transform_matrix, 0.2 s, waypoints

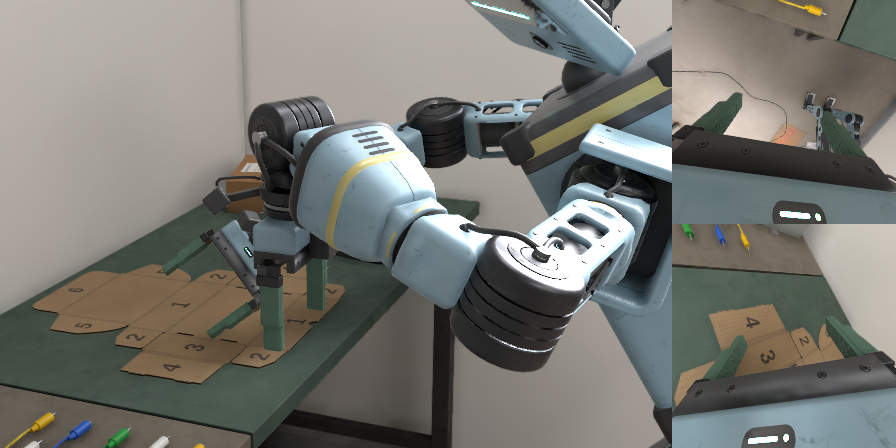R 674 153 89, 66 55 -52, 72 -26 64, 110. L 374 467 224, 0 0 -100, 0 -100 0, 110. Base. Camera -55 1475 680, 34 -89 -30, -94 -35 -1
right matrix: -0.216 0.722 0.657 0.674 0.797 -0.258 0.546 0.153 0.563 0.642 -0.520 0.089; gripper: 0.110
left matrix: 1.000 0.000 0.000 0.374 0.000 -1.000 0.000 0.467 0.000 0.000 -1.000 0.224; gripper: 0.110
base: 0.000 0.000 0.000

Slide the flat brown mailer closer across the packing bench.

right matrix: -0.038 0.708 0.705 0.688 0.901 -0.281 0.331 0.111 0.433 0.648 -0.627 0.077
left matrix: 1.000 0.000 0.000 0.374 0.000 -1.000 0.001 0.467 0.000 -0.001 -1.000 0.223
